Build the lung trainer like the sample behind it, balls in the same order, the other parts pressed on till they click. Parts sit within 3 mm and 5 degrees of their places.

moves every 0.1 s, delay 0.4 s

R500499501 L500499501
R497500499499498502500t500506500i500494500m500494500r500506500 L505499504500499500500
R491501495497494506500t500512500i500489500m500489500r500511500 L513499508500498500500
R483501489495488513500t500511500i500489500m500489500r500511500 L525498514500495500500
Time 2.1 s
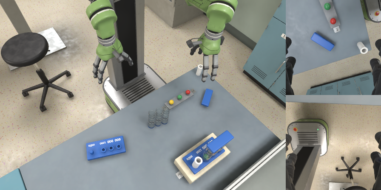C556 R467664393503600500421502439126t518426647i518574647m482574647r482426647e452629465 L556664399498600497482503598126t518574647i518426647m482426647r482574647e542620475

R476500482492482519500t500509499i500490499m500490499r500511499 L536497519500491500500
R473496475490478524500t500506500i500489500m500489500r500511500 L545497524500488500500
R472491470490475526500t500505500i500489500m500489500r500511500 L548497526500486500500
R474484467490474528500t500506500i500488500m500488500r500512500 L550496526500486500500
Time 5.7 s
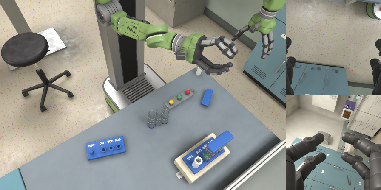C556 R564623366586495450483590461027t518479647i518521647m482521647r482478646e459642454 L614664428500600496435503576126t518574647i518426647m482426647r482574647e564620486

R495557523486482534500
R487557520487482533500
R480557517487481533500
R472558515488480533500
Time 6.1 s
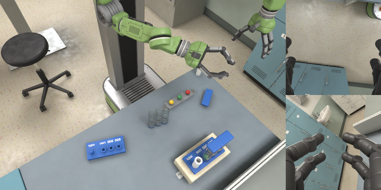C556 R569644377591524467460567438027t518479647i518521647m482521647r482478646e460642454 L614664428500600496435503576126t518574647i518426647m482426647r482574647e564620486

R466557512489480533500
R464552508491482531500
R465543505493485526500
R472531503495489520500
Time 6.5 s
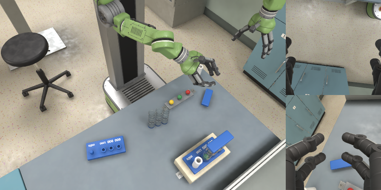C556 R563670385578560481455531416027t518479647i518521647m482521647r482478646e461642453 L614664428500600496435503576126t518574647i518426647m482426647r482574647e564620486

R482519502497493513500
R491509501498496506500e503503497
Le501498498
R499500501500500501500
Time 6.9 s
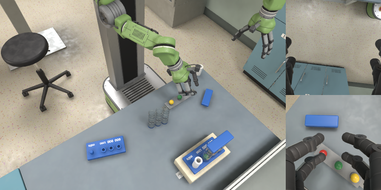C556 R547691388551585488471504405027t518479647i518521647m482521647r482478646e462642452 L614664428500600496435503576126t518574647i518426647m482426647r482574647e564620486

hold
L499500501
hold
R499498500
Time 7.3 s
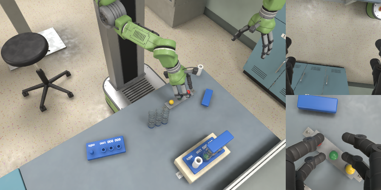C556 R544695388544589488475500403027t518479647i518521647m482521647r482478646e463642451 L614664428500600496435503576126t518574647i518426647m482426647r482574647e564621486

R499497500 L498498501
hold
hold
R499501501
R497506501
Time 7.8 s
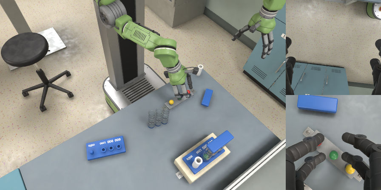C556 R544695388544589489475500403027t518479647i518521647m482521647r482478646e463641451 L614664428500600496435503576126t518574647i518426647m482426647r482574647e564620486

R495512502
R496520502
R498524501
R499520501
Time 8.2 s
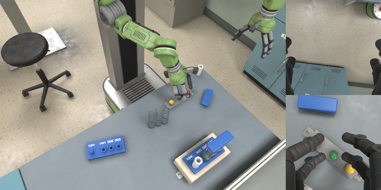C556 R544695388544589489475500403027t518479647i518521647m482521647r482478646e463641451 L614664428500600496435503576126t518574647i518426647m482426647r482574647e563620486

R499512501t500503500i500497500m500497500r500503500
R499506501t500505500i500495500m500495500r500505500
Rt500505500i500495500
Rt500502499i500497499m500497499r500503499
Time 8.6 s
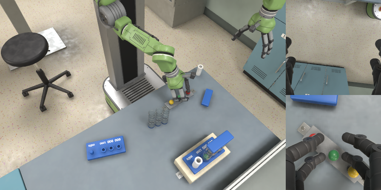C556 R543704388544589489475500403027t518479647i518521647m482521647r482478646e462642452 L614664428500600496435503576126t518574647i518426647m482426647r482574647e563620486

R499500501t500505498i500492497m500492497r500508497
Rt500507497i500488495m500488495r500512495
Rt500507498i500489496m500487496r500513496
Rm500488496r500512496
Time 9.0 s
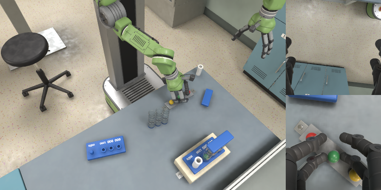C556 R543706388544589489475500403018t518483647i518517647m482518647r482482647e462642452 L614664428500600496435503576126t518574647i518426647m482426647r482574647e563620486

Rt500502499
Rt500493503i500510505m500500501r500501501
Rt500493503
R499500501i500509504m500499501
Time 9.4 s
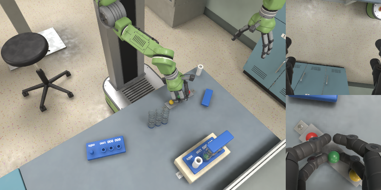C556 R543706388544589489475500403000t518490644i518506642m482516646r482484646e462642452 L614664428500600496435503576126t518574647i518426647m482426647r482574647e563620486

Ri500504501
Rm500497500
Rm500497499
R497496501m500496499r500503500
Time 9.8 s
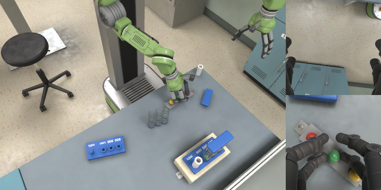C556 R543706389544589488475500403014t518484647i518514647m482518647r482483647e462642452 L614664428500600496435503576126t518574647i518426647m482426647r482574647e563620486

R494488502r500503499
R487478502500502499500e492503507
R477469501500504499500m500496499e487503512
R466469498500506500500m500496498r500504498e484501515
R458473493499508500500e485499515 L499498501
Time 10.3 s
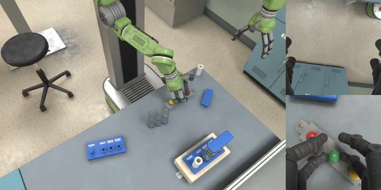C556 R542706389544589489475500403016t518484647i518516647m482517647r482482648e462642452 L614664428500600496435503576126t518574647i518426647m482426647r482574647e563620486

R452482488500509500500m500496498e486500515
R449491484500509499500r500505499e490500514
R449498480500510499500m500495498e494500511
R450502477499510500500e498500506
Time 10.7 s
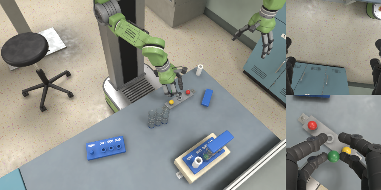C556 R531694388544589485469500405016t518484647i518516647m482517647r482483647e457643457 L614664428500600496435503576126t518574647i518426647m482426647r482574647e563620486

R451504474499510500500e501500500
R453503470499510500500r500506498e503500493
R456503467500510500500e504500485
R459503463499510501500m500495499e503500479
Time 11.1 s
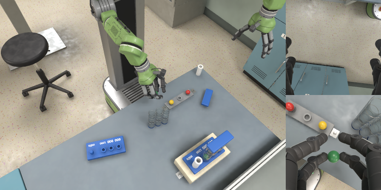C556 R510691381543588480456500410016t518484647i518516647m482517647r482483647e452643463 L614664428500600496435503576126t518574647i518426647m482426647r482574647e564620486

R462503460499510500500r500506498e502500473
R464503458499510500500e501499469
R466502456499510500500r500507498e499497466
R467502455499510500500m500494499e497494464
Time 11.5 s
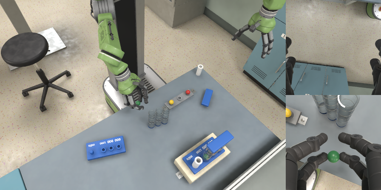C556 R491692368540588474444501417016t518484647i518516647m482517646r482483647e453643461 L614664428500600496435503576126t518574647i518426647m482426647r482574647e564620486

R468502456499510500500m500494498e496493463
R469502456499510501500m500493498e494491462
R470503457499510501500e493491462 Le501499499
R472504460499509500500
